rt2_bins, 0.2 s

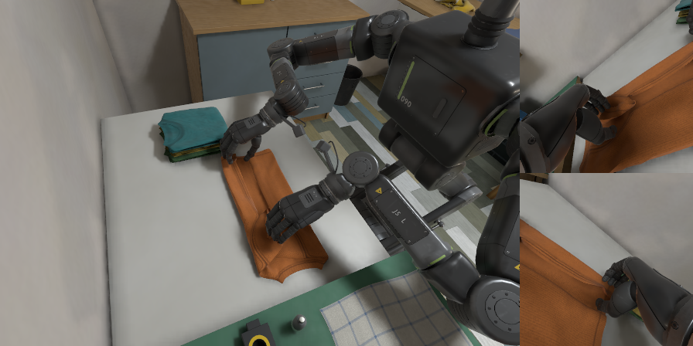R 530 -144 794, 24 0 -97, 97 -1 24, 36, tips 15 21 124, 21 72 125, 4 72 125, -12 73 122, -28 75 109. L 506 97 798, 23 0 -97, -97 0 -23, 36, tips 15 -21 124, 21 -72 125, 4 -73 125, -13 -73 122, -28 -75 109. Base. Camera 714 350 1364, -30 -57 -77, -92 38 7

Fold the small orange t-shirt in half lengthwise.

0 127 127 135 127 134 128 159 128 128 128 128 129 128 128 128 128 128 128 128 128 128 128 128 128 136 128 133 128 159 128 128 128 128 127 128 128 128 128 128 127 128 128 128 128 128 128 128
